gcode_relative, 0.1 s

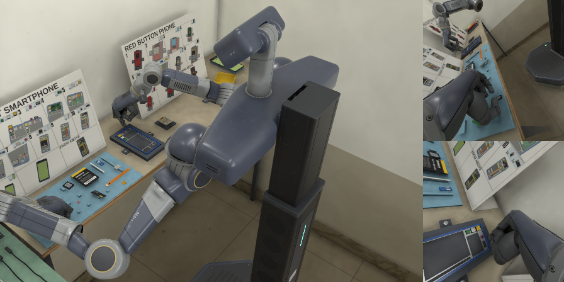R 594 -23 47, 0 0 -100, 77 64 0, 0, tips 21 44 80, 17 48 125, 6 44 74, -10 40 66, -22 39 60. L 403 426 24, 1 -7 -100, -8 99 -7, 4, tips 18 -33 106, 18 -60 108, 7 -44 74, -10 -40 66, -22 -39 60. Base. Camera -434 849 1078, 45 -62 -64, -79 -61 4

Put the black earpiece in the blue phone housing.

T1 G91 G1 X0.4 Y-0.8 Z0.0
T2 G91 G1 X0.5 Y-0.9 Z0.0 A0.0 B0.0 C0.0 S4.2
